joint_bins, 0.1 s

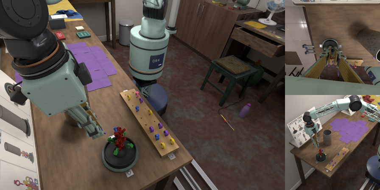R joints 47 53 57 12 80 47, 723 -642 169, 3 28 -96, -99 13 0, 10. Torso joints 33. Base. Camera 1030 -699 579, -61 42 -67, 49 87 8

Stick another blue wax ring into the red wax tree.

127 133 123 129 133 121 0 128 128 128 128
